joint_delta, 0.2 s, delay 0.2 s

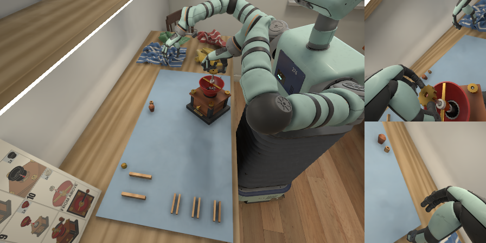R joints 85 89 -68 105 102 -63 44, 569 -321 112, 0 0 -100, 97 25 0, 48, tips 13 9 105, 20 70 106, 5 70 105. L joints 106 43 -56 122 112 -120 128, 426 -16 205, 2 -7 -100, -97 24 -3, 18, tips 14 -18 91, 14 -59 92, 5 -37 53. Torso joints 180. Camera 598 555 594, -6 -65 -76, -100 9 0

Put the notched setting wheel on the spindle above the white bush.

R500501500500500501500501t500500500m500500500 L494499496505493503503485t499495498i501508497m500500500
